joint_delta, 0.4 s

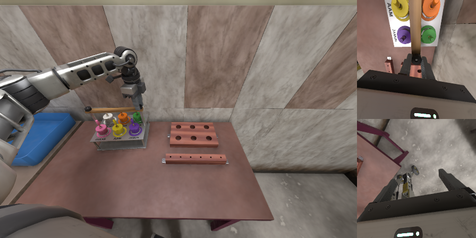R joints 106 101 -94 129 -85 101 -131, 270 -400 1053, 0 0 -100, -34 -94 0, 110. L joints 81 53 -77 83 -96 95 -55, 501 327 1008, 0 0 -100, 100 10 0, 24. Torso joints 462. Base. Camera 120 23 1341, 70 21 -68, 28 -96 0

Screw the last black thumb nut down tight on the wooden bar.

L502500495500501498017489 B500500500
